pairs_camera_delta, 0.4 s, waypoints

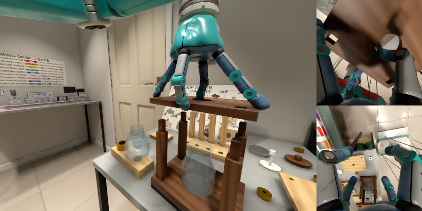R 396 -54 -97, 0 98 18, -100 0 0, 78, tips 0 -46 123, 45 0 123, 0 46 123, -46 0 123. L 63 -7 193, 1 98 17, 67 -13 73, 40, tips 0 26 122, 92 0 112, 0 -27 122, -89 0 115. Base. Head 35 10. Camera 258, 0 -98 -18

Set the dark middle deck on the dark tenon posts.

R: position x=+0 y=+0 z=+0 grip=+1 thumb thumb_x=+0 thumb_y=-1 thumb_z=+0 index index_x=+0 index_y=+0 index_z=+0 middle middle_x=+0 middle_y=+0 middle_z=+0 ring ring_x=+0 ring_y=+0 ring_z=+0 | L: position x=+0 y=+18 z=+2 rotation rx=-0.2 ry=+0.1 rz=-0.2 grip=-15 thumb thumb_x=+0 thumb_y=-31 thumb_z=-19 index index_x=-6 index_y=+0 index_z=+4 middle middle_x=+0 middle_y=+43 middle_z=-31 ring ring_x=+3 ring_y=+0 ring_z=+3 | base forward=+0 left=+0 turn_left=+0.0
